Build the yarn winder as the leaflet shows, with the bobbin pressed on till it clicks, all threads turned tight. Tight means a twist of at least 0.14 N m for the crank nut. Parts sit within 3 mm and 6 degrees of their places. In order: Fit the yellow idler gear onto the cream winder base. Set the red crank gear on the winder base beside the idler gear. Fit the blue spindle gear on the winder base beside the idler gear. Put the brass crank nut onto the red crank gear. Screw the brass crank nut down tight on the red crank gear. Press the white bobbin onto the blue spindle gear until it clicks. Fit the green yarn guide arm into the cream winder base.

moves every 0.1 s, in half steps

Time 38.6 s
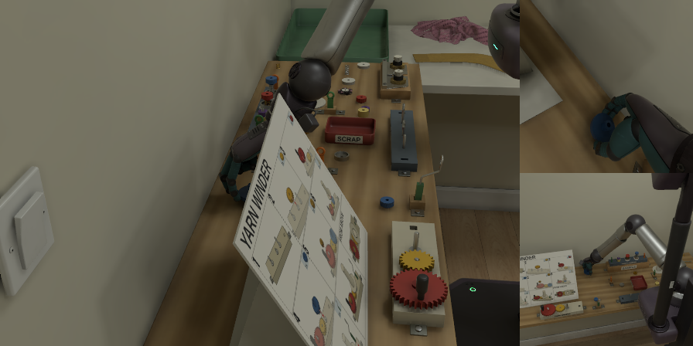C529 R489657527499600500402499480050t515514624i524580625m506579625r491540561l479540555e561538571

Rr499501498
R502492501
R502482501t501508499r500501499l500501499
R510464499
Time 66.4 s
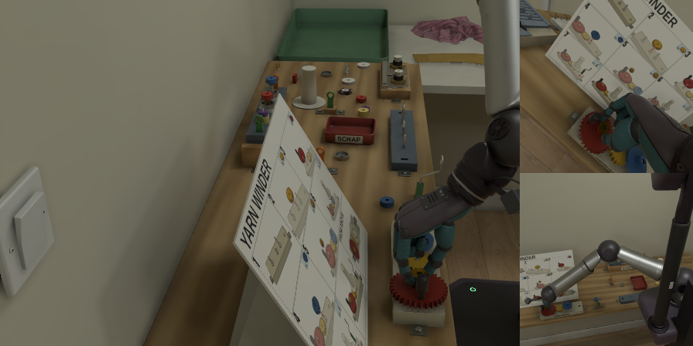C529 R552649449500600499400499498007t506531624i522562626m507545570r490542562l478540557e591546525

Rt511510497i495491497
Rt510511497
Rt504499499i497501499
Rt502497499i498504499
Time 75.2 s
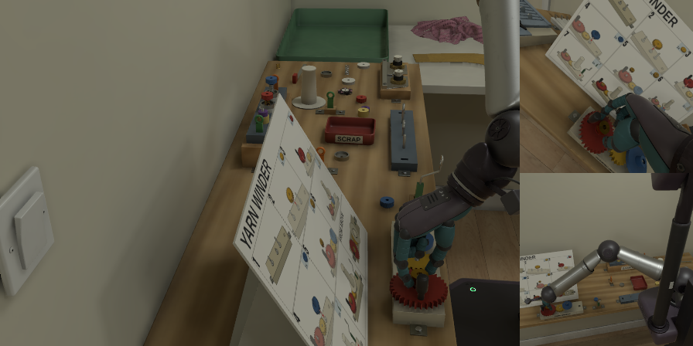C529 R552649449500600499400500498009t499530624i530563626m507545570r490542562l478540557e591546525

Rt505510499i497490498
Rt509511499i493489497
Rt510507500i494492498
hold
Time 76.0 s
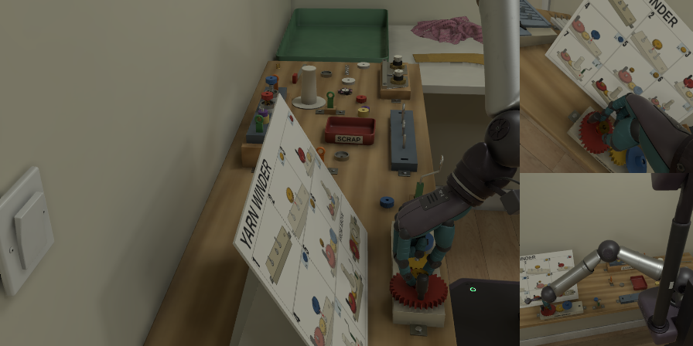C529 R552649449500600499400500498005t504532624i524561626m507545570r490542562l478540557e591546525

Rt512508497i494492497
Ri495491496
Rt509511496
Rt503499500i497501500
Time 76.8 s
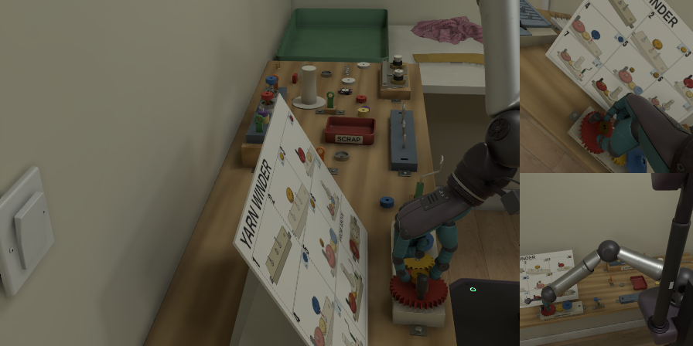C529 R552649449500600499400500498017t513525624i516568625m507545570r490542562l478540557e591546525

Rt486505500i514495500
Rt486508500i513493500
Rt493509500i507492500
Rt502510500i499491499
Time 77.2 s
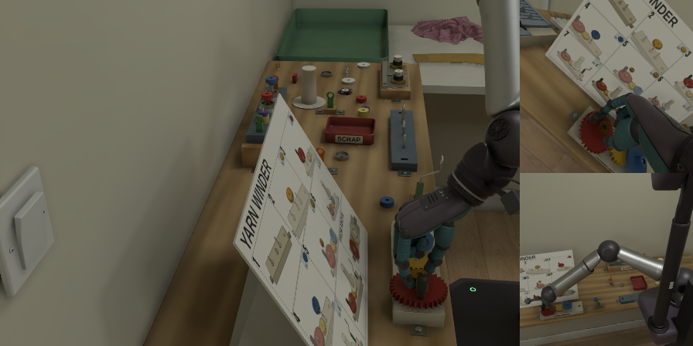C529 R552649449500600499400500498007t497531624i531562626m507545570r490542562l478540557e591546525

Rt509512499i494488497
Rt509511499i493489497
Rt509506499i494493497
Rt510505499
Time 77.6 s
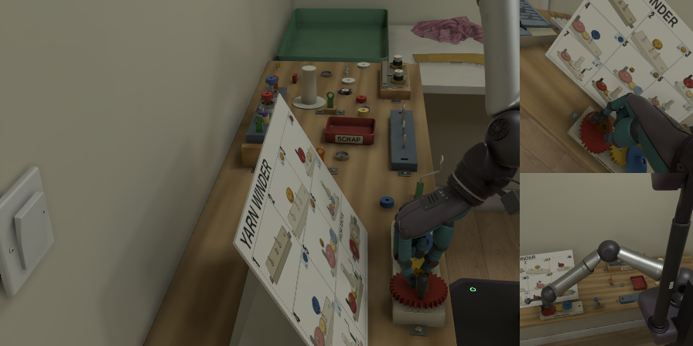C529 R552649449500600499400500498001t500536624i528559626m507545570r490542562l478540557e591546525

Rt511505499i495493497
Rt511506498i495493497
Rt512507498i494493497
Rt512508497i494492496
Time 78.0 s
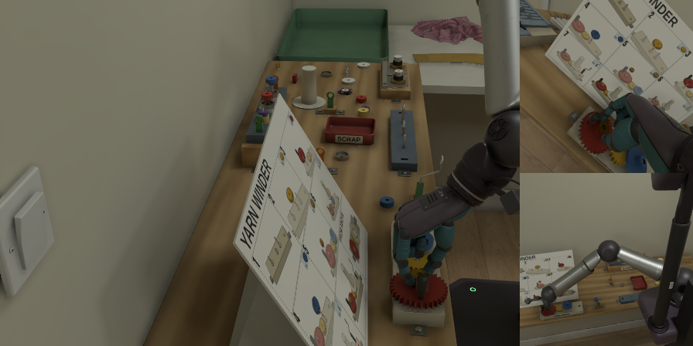C529 R552649449500600499400500498006t505531624i523562626m507545570r490542562l478540557e591546525

Rt511509497i494491497
Rt509511497i495490497
Rt507511497
Rt502498500i499502500
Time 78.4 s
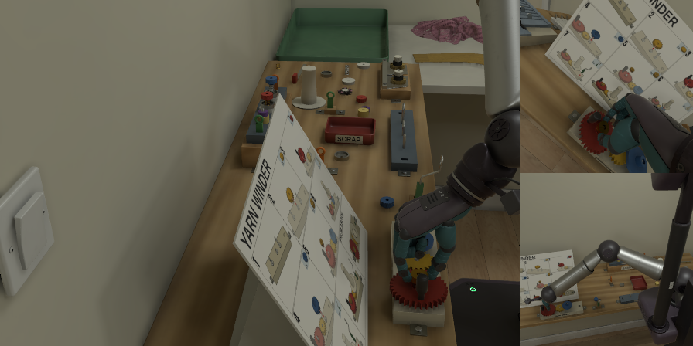C529 R552649449500600499400500498010t513529624i515564626m507545570r490542562l478540557e591546525

Rt500495500i500505500
R502498501t498495500i502505500
Rt493498500i507502500
Rt488503500i512497500
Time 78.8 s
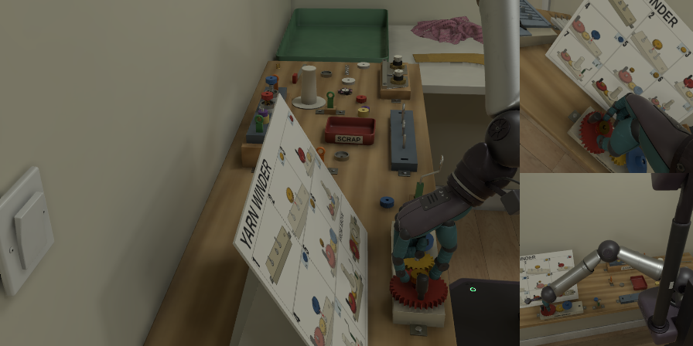C529 R552649449500600499400500498017t511524624i518569626m507545570r490542562l478540557e591546525

Rt485508500i513493500
Rt490509499i509492499
Rt498510499i502491499
Rt506511499i496490498
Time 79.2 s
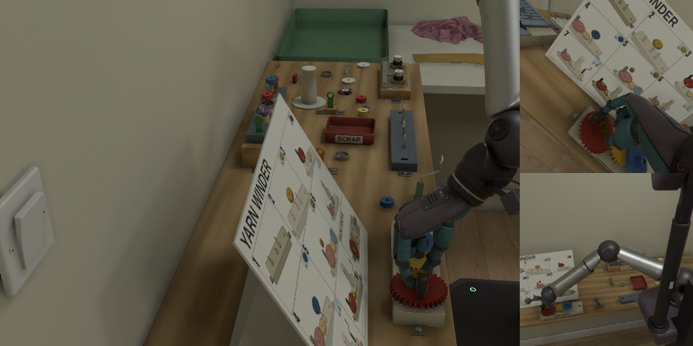C529 R552649449500600499400500498004t498533624i531560625m507545570r490542562l478540557e591546525

Rt509511499i493489497
Rt510506500i495492498
Ri495493498
Rt510505499
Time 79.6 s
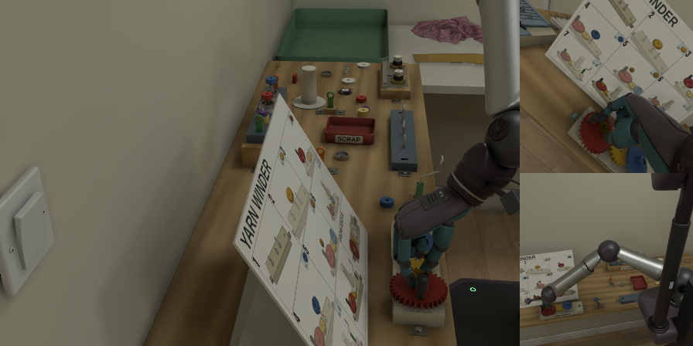C529 R552649449500600499400499498001t501535624i527559626m507545570r490542562l478540557e591546525

Rt511505499i494493497
Rt512506498i494493497
Rt512507497i493492496
Rt512509497
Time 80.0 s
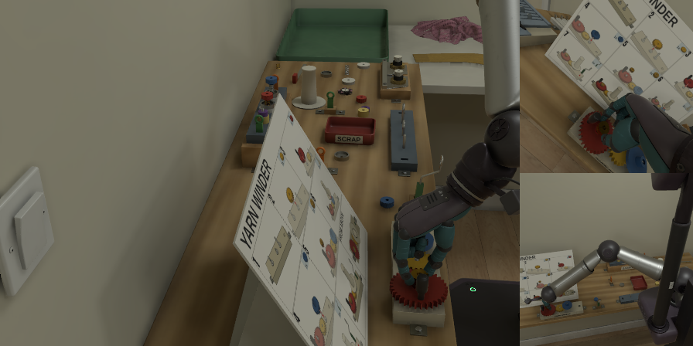C529 R552649449500600499400499498008t506531624i521563626m507545570r490542562l478540557e591546525

Rt511510497i496491497
Ri498490497
Rt503499500i497502500
Rt501496500i498505500
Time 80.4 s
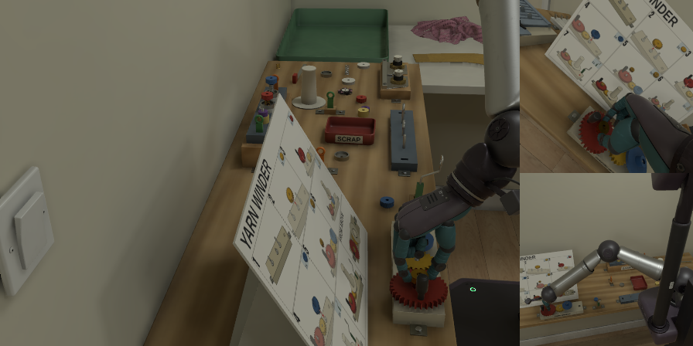C529 R552649449500600499400500498011t513529624i516564626m507545570r490542562l478540557e591546525

Rt500495500i500505500
Rt496497500i504503500
Rt490501500i510499500
Rt486506500i514494500
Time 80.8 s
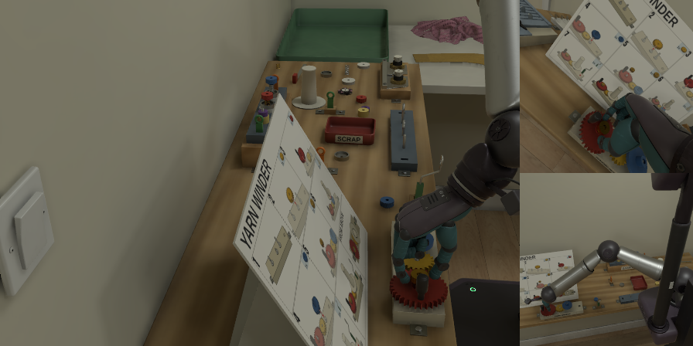C529 R552649449500600499400500498017t509525624i520569626m507545570r490542562l478540557e591546525

Rt487508499i512492499
Rt494509499i505492499
Rt503510499i498490498
Rt509512499i494489497
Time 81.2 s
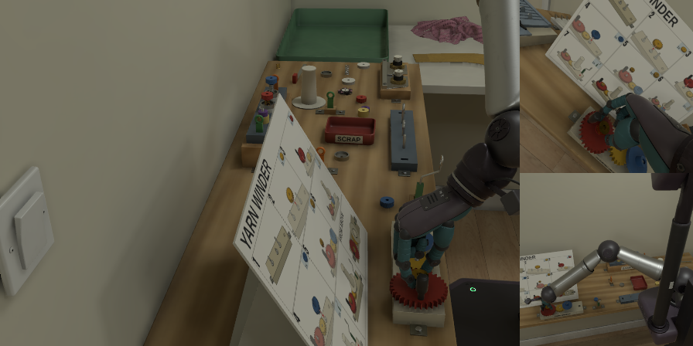C529 R552649449500600499400500498002t498534623i530559625m507545570r490542562l478540557e591546525

Rt511507500i495492498
Ri495493498
Rt510505500i495493498
Rt510506498i494493497
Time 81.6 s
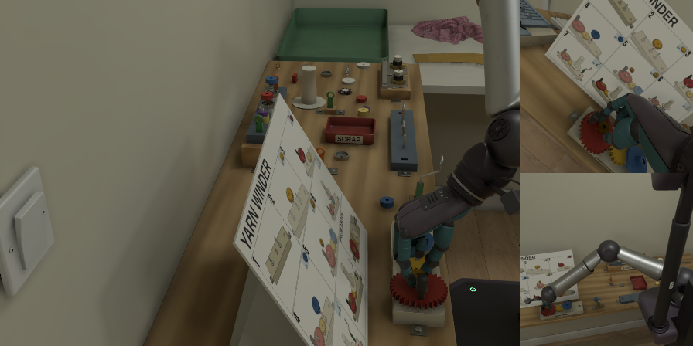C529 R552649449500600499400500498002t502534624i527559625m507545570r490542562l478540557e591546525

Rt511506498i494493497
Rt512507498i494493497
Rt512508498i494492497
Rt512509497i495491497
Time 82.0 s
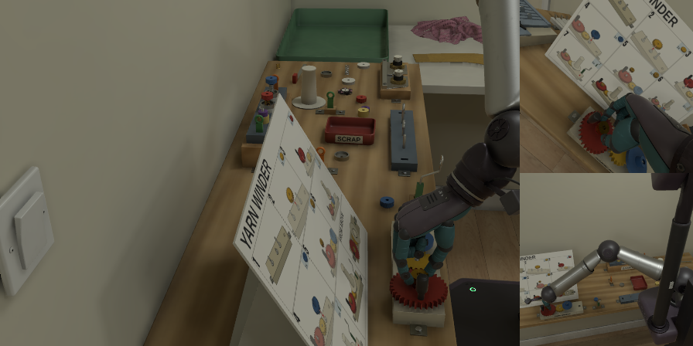C529 R552649449499600499400499498008t507530624i521563626m507545570r490542562l478540557e591546525

Ri496490497
Rt504500499i497501499
Rt502497500i499503500
Rt501496500i500505500
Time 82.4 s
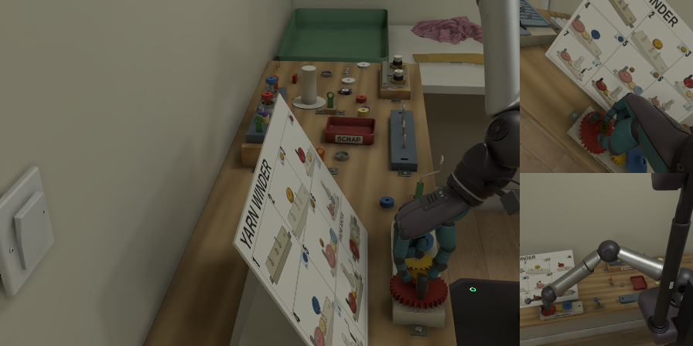C529 R552649449500600499400500498012t513527624i515566625m507545570r490542562l478540557e591546525

Rt498497500i502504500
Rt492499500i508501500
Rt486504500i512496500
Rt485508500i513492500
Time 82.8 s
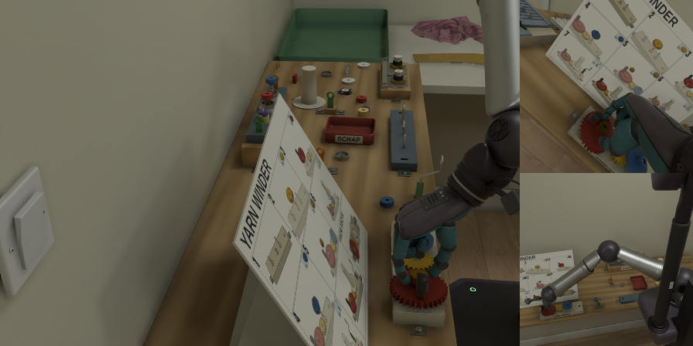C529 R552649449500600499400500498015t506525624i523568626m507545570r490542562l478540557e591546525

Rt491509500i508492500
Rt500510499i501491499
Rt508511499i495489498
Rt510511499i493489497
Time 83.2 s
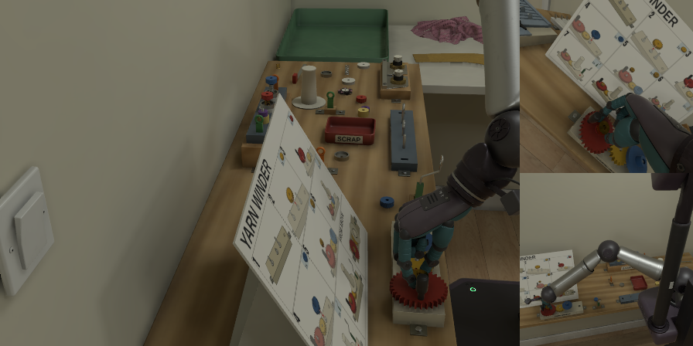C529 R552649449500600499400500498000t499536624i529558625m507545570r490542562l478540557e591546525

Rt510506500i495492498
Rt510505499i495493497
Rt511505499i495493497
Rt511506498i494493496
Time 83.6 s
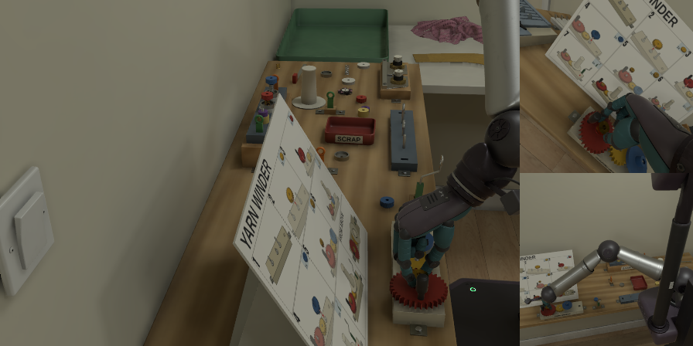C529 R552649449500600499400500498003t502534624i526559626m507545570r490542562l478540557e591546525

Rt512507498i494493497
Rt512508497i494492496
R503498502t511509497i494491497
Rt510510497i495490497
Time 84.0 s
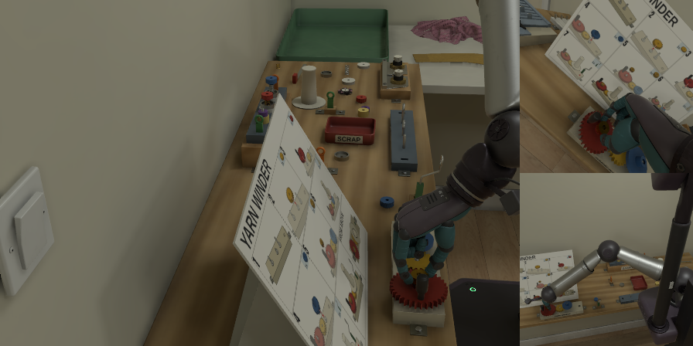C529 R552649449500600499400500498009t509530624i519563626m507545570r490542562l478540557e591546525

Rt509511497i497490497
Rt503498500i498502500
Rt501495500i500505500
Rt499495500i501505500
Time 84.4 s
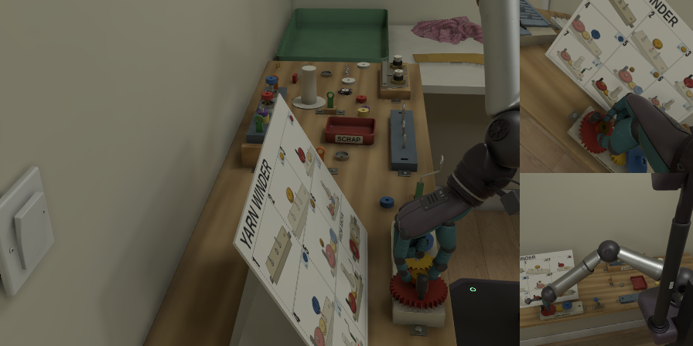C529 R552649449500600499400499498013t514527624i515566626m507545570r490542562l478540557e591546525

Rt494498500i506502500
Rt488502500i511498500
Rt485507500i514493500
Rt489509499i511492499
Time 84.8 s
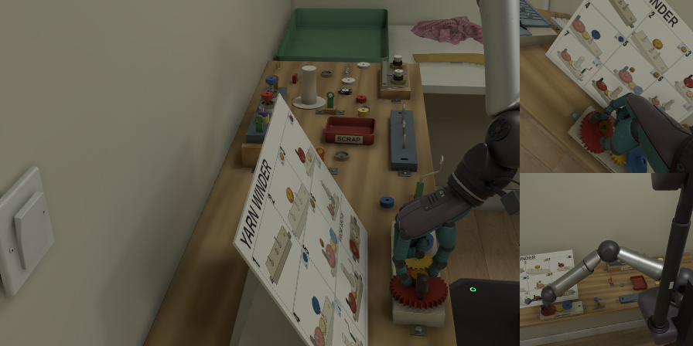C529 R552649449500600499400500498013t503527624i526566626m507545570r490542562l478540557e591546525

Rt497509499i504491499
Rt505510499i497490498
Rt509511499i493489497
Rt510507500i494492498
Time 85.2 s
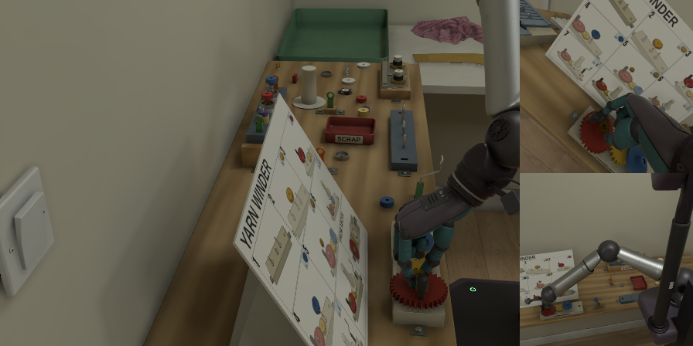C529 R552649449500600499400500498001t500535624i529558625m507545570r490542562l478540557e591546525

Rt509506500
Rt510506499i495493497
Rt510506499i494493497
Rt511506498i493493497
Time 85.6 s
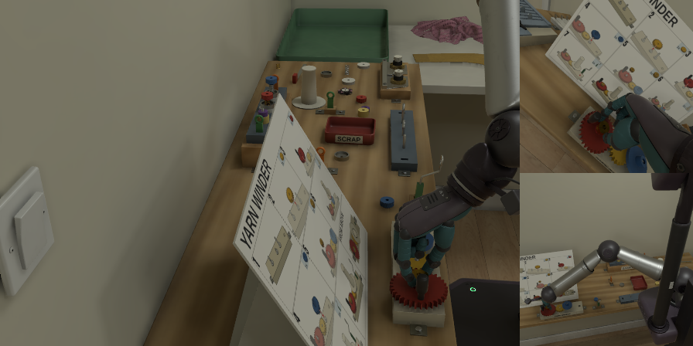C529 R552649449500600499400500498004t503533624i526560626m507545570r490542562l478540557e591546525

Rt512507497i494492496
Rt512508497i494491496
Rt511510497i495490497
Rt509511497i496490497
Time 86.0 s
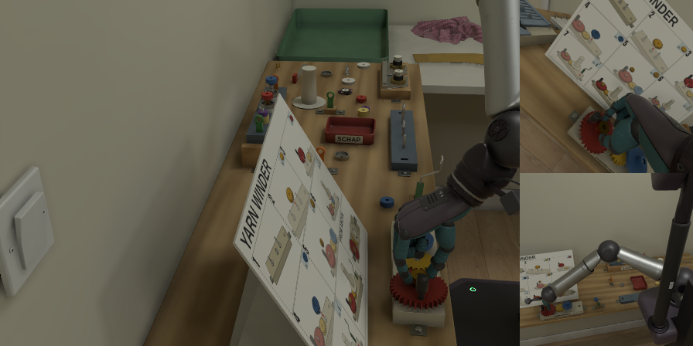C529 R552649449500600499400500498010t511529624i518564626m507545570r490542562l478540557e591546525

Rt503499500i497501500
Rt501496500i499504500
R502498501t500495500i500505500
Rt497497500i504503500
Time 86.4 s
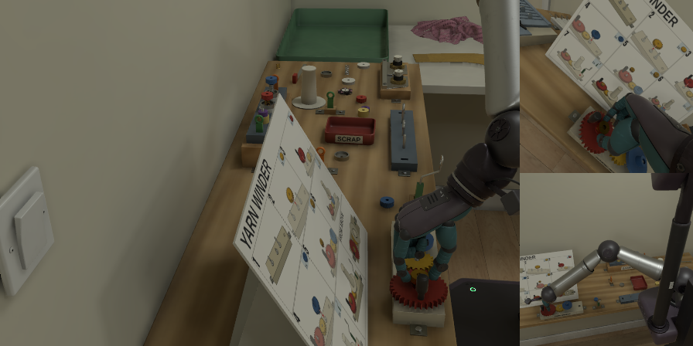C529 R552649449500600499400500498015t514526624i515567626m507545570r490542562l478540557e591546525

Rt490500500i509500500
Rt485505500i513495500
Rt486508499i513492499
Rt493509499i507492499
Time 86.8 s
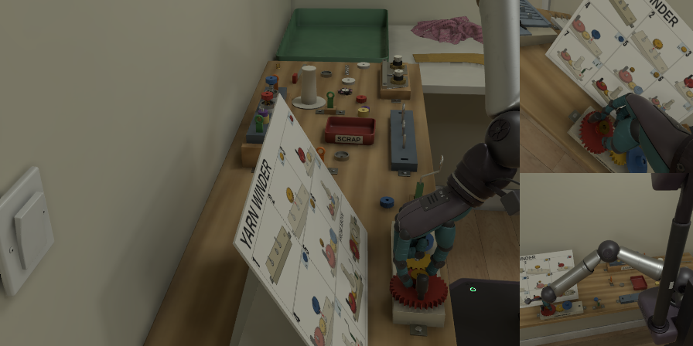C529 R552649449500600499400500498011t500528624i528565626m507545570r490542562l478540557e591546525

Rt502510499i499491498
Rt508511500i494489498
Rt509510499i493489497
Rt510506500i495492498
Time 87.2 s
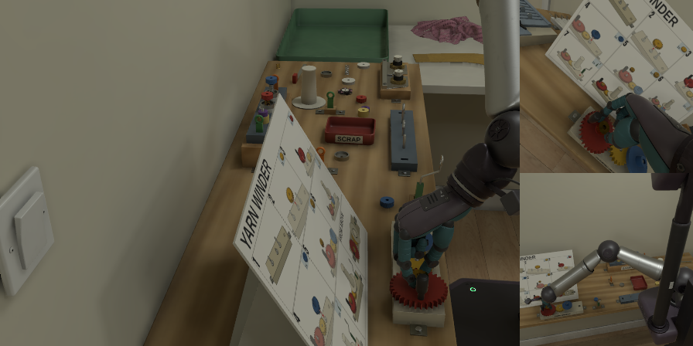C529 R552649449500600499400500498000t500536624i528558625m507545570r490542562l478540557e591546525

Ri495493497
Rt511505499i495493497
Rt511506498i494493497
Rt512506498i494493497
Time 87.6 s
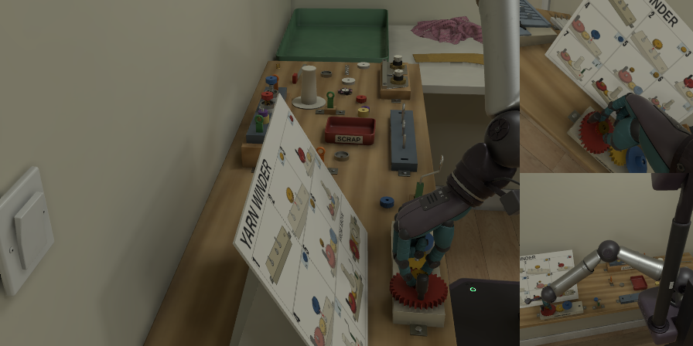C529 R552649449500600499400499498004t503533624i525561626m507545570r490542562l478540557e591546525

Rt512507497i494492496
Rt512509497i495491496
Rt511510497i496490497
hold
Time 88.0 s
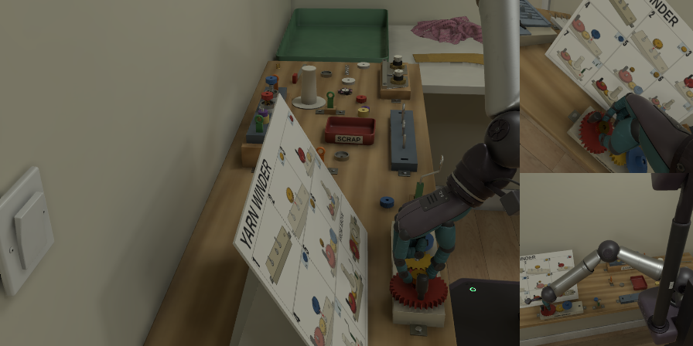C529 R552649449500600499400500498010t511529624i517564625m507545570r490542562l478540557e591546525

Rt502498500i498503500
R502498501t501495500i500505500
Rt499495500i502504500
Rt493498500i506502500
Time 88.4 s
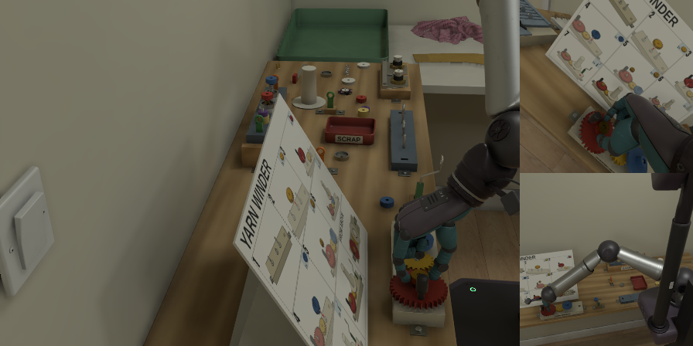C529 R552649449500600499400500498016t513525624i516568625m507545570r490542562l478540557e591546525

Rt487503500i511497500
Rt485507500i513493500
Rt490509500i510492500
Rt499510499i503491499
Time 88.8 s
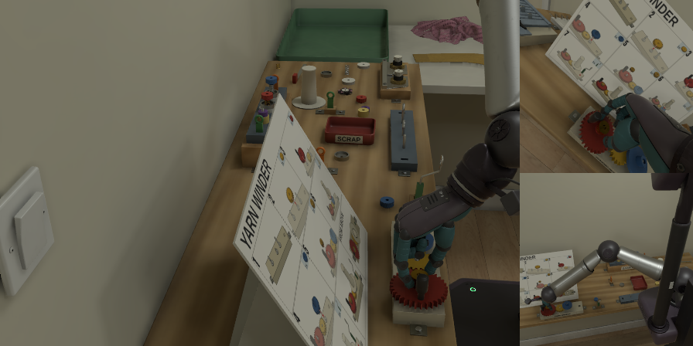C529 R552649449500600499400500498008t498530624i530563626m507545570r490542562l478540557e591546525

Rt506511499i496490498
Rt510511499i493489497
Rt510506500i495492498
Ri495493498
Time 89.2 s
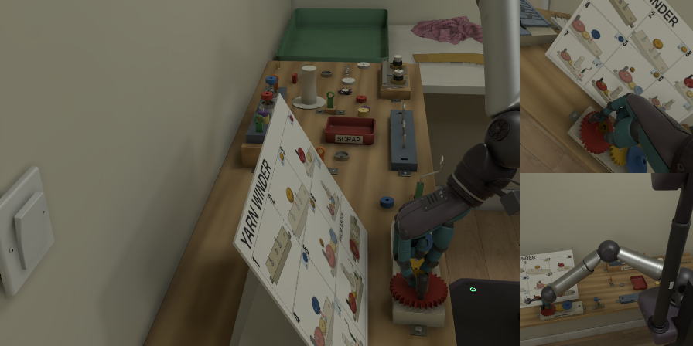C529 R552649449500600499400500498000t500536624i528559626m507545570r490542562l478540557e591546525

Rt510505499i495493497
Rt511505498i494493496
Rt512506497i494493496
Rt512507497i494492496
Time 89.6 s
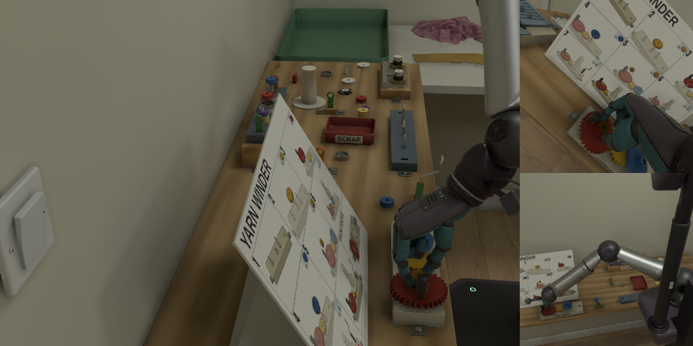C529 R552649449500600499400500498006t504532624i524562625m507545570r490542562l478540557e591546525

Rt511509497i494491497
Rt510510497i495491497
Rt509511497
Rt503499500i497501500
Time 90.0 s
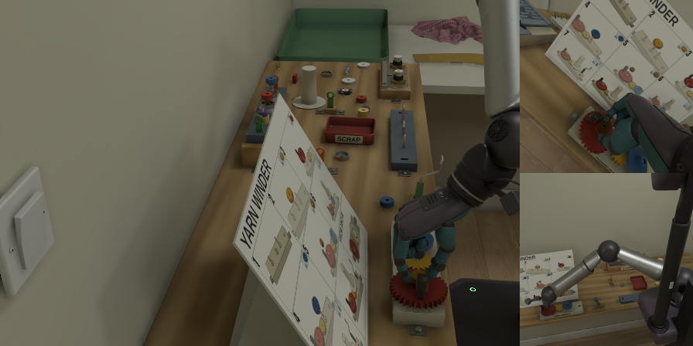C529 R552649449500600499400500498010t512529624i516564625m507545570r490542562l478540557e591546525

Rt501496500i499504500
Rt500495500i500505500
Rt496497500i505503500
Rt490501500i510499500
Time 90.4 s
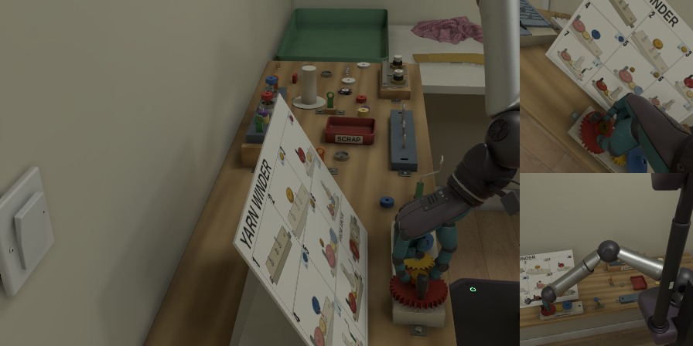C529 R552649449500600499400500498017t512525624i516569625m507545570r490542562l478540557e591546525

Rt486506500i514494500
Rt487508500i512492500
Rt494509500i505492500
Rt503510499i498491498
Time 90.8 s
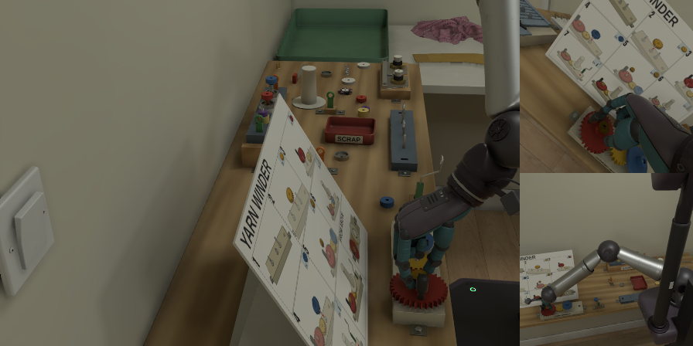C529 R552649449500600499400500498006t497531624i531561626m507545570r490542562l478540557e591546525

Rt509512499i493489497
Rt511507500
Rt510505500
Rt510505499i495493497
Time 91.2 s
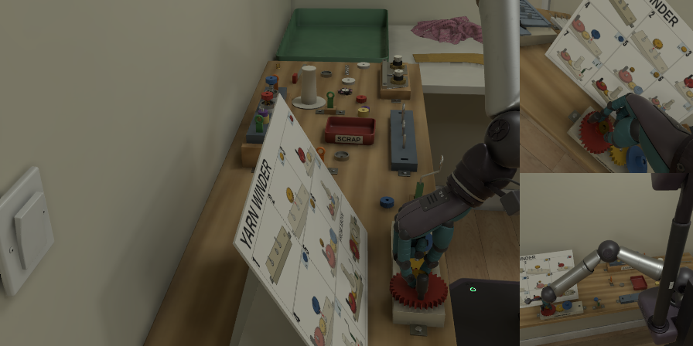C529 R552649449500600499400500498001t501535624i528559626m507545570r490542562l478540557e591546525

Rt510506498
Rt511506498i494493497
Rt512507498i494492497
Rt512508498i494492497
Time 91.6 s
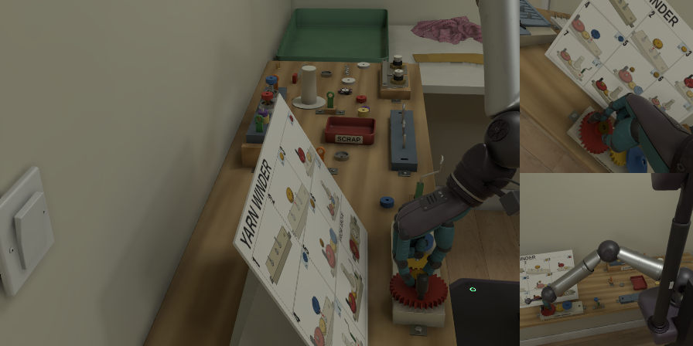C529 R552649449500600499400499498007t505531624i523562626m507545570r490542562l478540557e591546525

Rt511509497i494491497
Rt510511497
Rt504499499i496501499
Rt502497500i499503500
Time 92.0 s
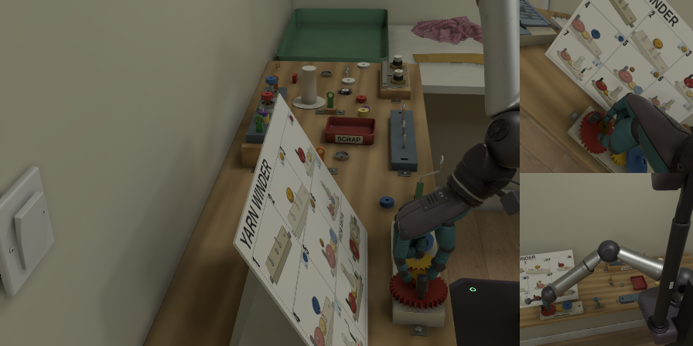C529 R552649449500600499400500498011t513529624i515564626m507545570r490542562l478540557e591546525

Rt501495500i500505500
Rt498497500i502503500
Rt492500500i508501500
Rt487504500i513496500
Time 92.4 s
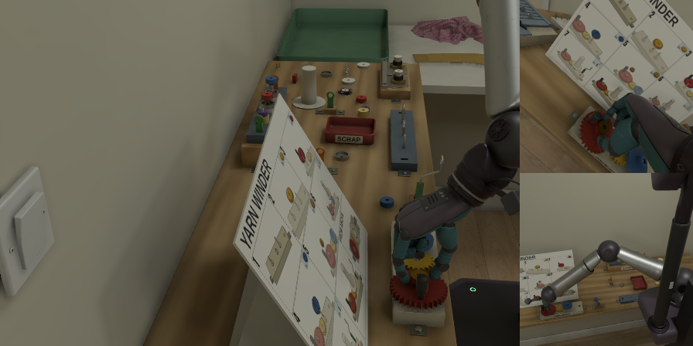C529 R552649449500600499400500498016t511525624i518568626m507545570r490542562l478540557e591546525

Rt486508500i514493500
Rt491508499i508492499
Rt499510499i500491499
Rt507511499i495489498
